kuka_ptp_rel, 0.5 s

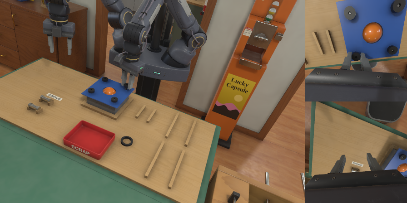R joints 30 20 24 94 -30 68 -9, 451 -343 164, 0 0 -100, -23 97 0, 60. L joints -61 62 -52 82 30 63 165, 480 -39 101, 0 0 -100, -41 -91 0, 24. Torso joints 537. Base. Camera 1283 116 634, -81 -3 -59, -17 97 18

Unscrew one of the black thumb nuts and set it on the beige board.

R: PTP_REL {A1 -11.97, A2 1.16, A3 -6.82, A4 3.82, A5 1.11, A6 -3.47, A7 48.50}
R: GRIP(52.6)
L: PTP_REL {A1 2.62, A2 -2.85, A3 2.14, A4 -3.36, A5 -4.73, A6 2.99, A7 -11.80}
L: GRIP(0.1)
